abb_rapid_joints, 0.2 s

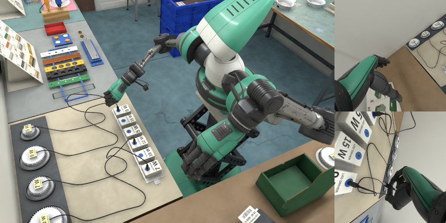R joints 20 63 -25 130 25 -53 -19, 522 -246 132, 65 -42 -63, 54 84 -1, 0, tips 17 36 105, 19 55 108, 7 45 63, -10 43 56, -22 41 51. L joints 13 116 29 86 113 -87 8, 425 441 505, 0 0 -100, -100 0 0, 96, tips 15 12 123, 21 -106 124, 4 -106 125, -13 -107 122, -28 -104 102. Torso joints 245. Base. Camera 709 743 1089, -33 -61 -72, -90 43 5
T_ROB_R: MoveAbsJ [20.1,62.8,-24.7,129.9,24.8,-52.5,-18.7], vmax, fine, tool0;
T_ROB_R: g_MoveTo 0.0;
T_ROB_R: Set_thumb [17.5,35.6,105.2];
T_ROB_R: Set_index [18.7,55.0,108.0];
T_ROB_R: Set_middle [6.7,45.2,62.7];
T_ROB_R: Set_ring [-10.4,43.2,55.6];
T_ROB_R: Set_little [-21.9,41.4,50.8];
T_ROB_L: MoveAbsJ [13.3,116.0,29.0,85.8,112.5,-87.4,8.3], vmax, fine, tool0;
T_ROB_L: g_MoveTo 96.0;
T_ROB_L: Set_thumb [15.0,12.0,123.1];
T_ROB_L: Set_index [21.1,-105.6,124.2];
T_ROB_L: Set_middle [4.0,-106.2,125.3];
T_ROB_L: Set_ring [-12.6,-106.9,121.5];
T_ROB_L: Set_little [-28.2,-104.4,102.2];
Set_torso [244.6];
Set_base [0.0,0.0,0.0];

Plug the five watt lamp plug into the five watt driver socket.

T_ROB_R: MoveAbsJ [16.7,57.0,-28.9,134.1,4.5,-55.0,-16.5], vmax, fine, tool0;
T_ROB_R: g_MoveTo 0.4;
T_ROB_R: Set_thumb [20.7,55.0,93.9];
T_ROB_R: Set_index [23.7,36.0,93.0];
T_ROB_R: Set_middle [6.7,44.4,63.2];
T_ROB_R: Set_ring [-10.7,43.5,55.3];
T_ROB_R: Set_little [-21.5,41.4,50.7];
Set_base [0.0,0.1,0.0];
